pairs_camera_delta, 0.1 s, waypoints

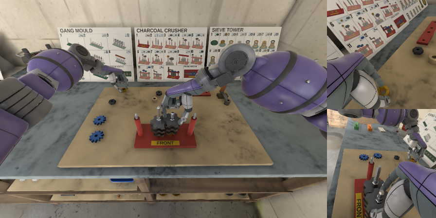R 30 28 376, -17 88 45, -87 -34 36, 24, tips 16 20 124, 16 73 125, 7 45 63, -10 43 56. L -208 -106 606, 28 80 52, -57 58 -58, 10, tips 15 -29 124, 15 -65 125, 7 -44 67, -10 -40 59. Base. Head 0 45. Camera 406, 0 -71 -71

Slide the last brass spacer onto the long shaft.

R: position x=+0 y=-1 z=-1 grip=-15 thumb thumb_x=+1 thumb_y=+12 thumb_z=-2 index index_x=+1 index_y=-11 index_z=-2 middle middle_x=+0 middle_y=-1 middle_z=+0 ring ring_x=+0 ring_y=-1 ring_z=+0 | L: position x=+0 y=-7 z=-7 rotation rx=-0.1 ry=+0.1 rz=+0.0 grip=-10 thumb thumb_x=+1 thumb_y=-10 thumb_z=-2 index index_x=+1 index_y=+11 index_z=-3 middle middle_x=+0 middle_y=+0 middle_z=-4 ring ring_x=+0 ring_y=-1 ring_z=-2 | base forward=+0 left=+0 turn_left=+0.0 | head pan=-0.2 tilt=+0.0
